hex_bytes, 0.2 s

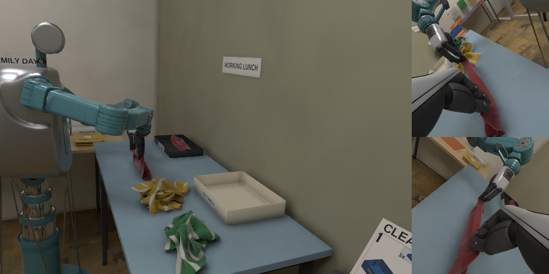R -276 438 1393, 0 100 0, -18 0 98, 0, tips 14 40 125, 21 49 125, 3 49 126. L -352 463 1575, 0 100 1, -41 -1 91, 0, tips 16 -41 126, 22 -51 126, 6 -49 126. Base. Camera 551, 1 24 97, 100 -5 0

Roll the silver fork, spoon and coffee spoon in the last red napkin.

7BF804800800800800FFF8008008008008008008008008007CD7FC7FF800800800FFF800800800800800800800800800800800800
